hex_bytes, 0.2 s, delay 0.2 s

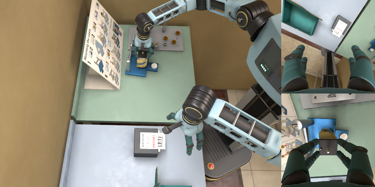R 32 1017 783, 0 100 0, 99 0 -11, 42, tips 19 -29 131, 19 30 131, -19 29 131, -19 -29 131. L 157 754 260, 0 100 0, -43 0 90, 112, tips 19 66 131, 19 -66 131, -19 -66 131, -19 66 131. Camera 1139, 2 88 47, 100 -2 0

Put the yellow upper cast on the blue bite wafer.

8088007E1800800800C14800800800800800800800800800800800800800800800800800800000800800800800800800800800800800800800
